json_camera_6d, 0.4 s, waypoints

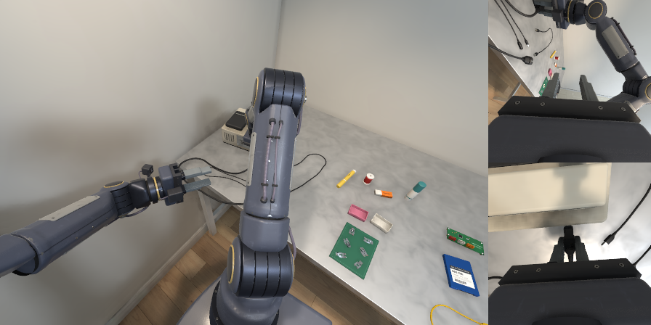R 65 -31 931, 9 56 83, 89 32 -31, 19. L -107 40 622, 89 -22 41, 14 -72 -68, 40. Camera 721, 0 -66 -75
{"right": {"position": [0.065, -0.031, 0.931], "rotation": [0.436, -0.769, 0.467, 0.895, 0.316, -0.315], "gripper": 0.019}, "left": {"position": [-0.107, 0.040, 0.622], "rotation": [-0.444, -0.655, 0.612, 0.138, -0.725, -0.675], "gripper": 0.040}}

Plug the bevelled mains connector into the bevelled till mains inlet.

{"right": {"position": [0.071, -0.038, 0.937], "rotation": [0.434, -0.769, 0.468, 0.896, 0.314, -0.315], "gripper": 0.000}, "left": {"position": [-0.107, 0.040, 0.622], "rotation": [-0.444, -0.655, 0.612, 0.138, -0.725, -0.675], "gripper": 0.040}}
